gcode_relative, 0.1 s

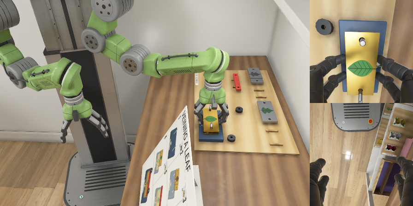R 316 38 92, 0 0 -100, 0 100 0, 126, tips 18 -74 147, 18 74 147, -18 74 147, -18 -74 147. L 280 506 51, 0 0 -100, -22 -97 0, 53, tips 18 34 147, 18 -34 147, -18 -35 146, -18 34 146. Base. Camera 1057 242 755, -79 6 -61, 12 99 -7

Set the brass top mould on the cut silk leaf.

T2 G91 G1 X0.1 Y0.7 Z3.6 A0.0 B0.0 C0.0 S53.9
T2 M100 (thumb) 0.0 1.2 -0.2
T2 M100 (index) 0.0 -0.9 0.1
T2 M100 (middle) 0.0 -0.9 0.1
T2 M100 (ring) 0.0 1.2 0.1
